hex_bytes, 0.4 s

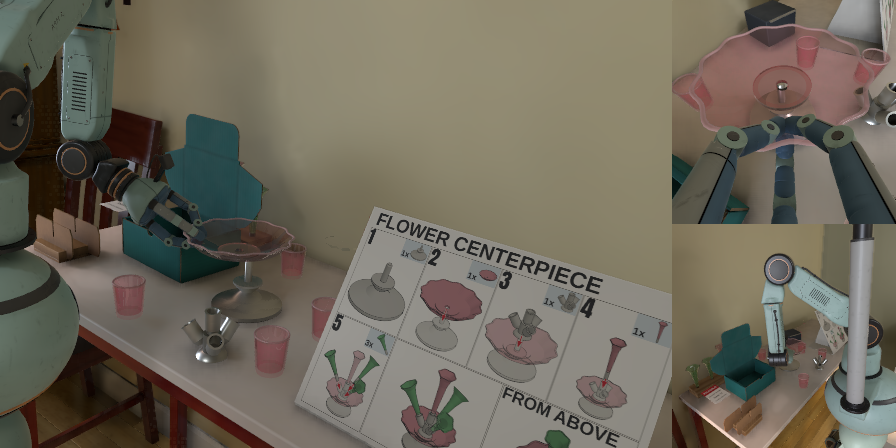R -219 393 1061, 88 46 -16, -39 47 -79, 0, tips 0 -5 146, 6 4 146, -10 7 146. Base. Camera 1306, 3 31 95, 100 -9 0

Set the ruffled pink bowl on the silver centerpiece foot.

7D88038E9800800800DA4800800800800800800800800800800800800
